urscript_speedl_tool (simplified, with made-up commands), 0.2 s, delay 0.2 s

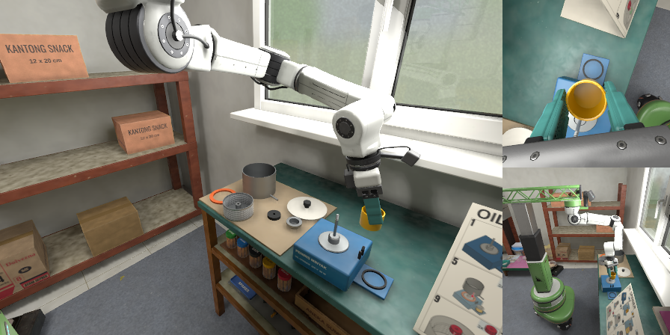R 282 347 466, 30 95 -10, -34 0 -94, 48. Base. Camera 562, -1 43 90, 100 2 0

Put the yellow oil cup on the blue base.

speedl(in_tool([-0.013, 0.003, 0.063, -0.02, 0.00, 0.02]), a=5)
rq_move(137)
set_base([0.000, 0.000, 0.00])
